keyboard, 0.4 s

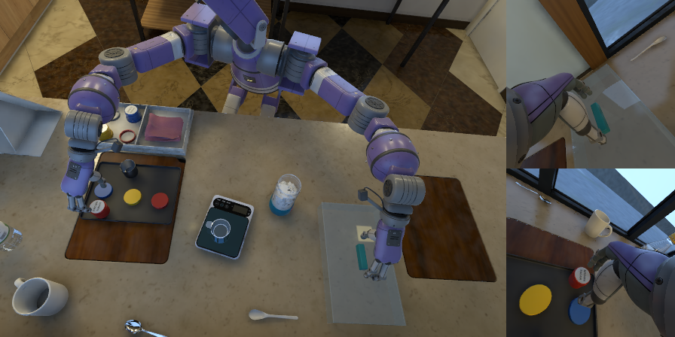R -387 772 332, 0 100 1, -37 1 -93, 63, tips 15 8 124, 24 86 125, 6 85 125, -10 40 66. L 379 747 177, 0 100 0, 4 0 100, 88, tips 15 5 124, 24 -98 126, 7 -98 125, -10 -40 66. Base. Camera 1697, 8 86 50, 100 -9 0

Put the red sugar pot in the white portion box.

R> d3 f1 s15 x1 L> x1
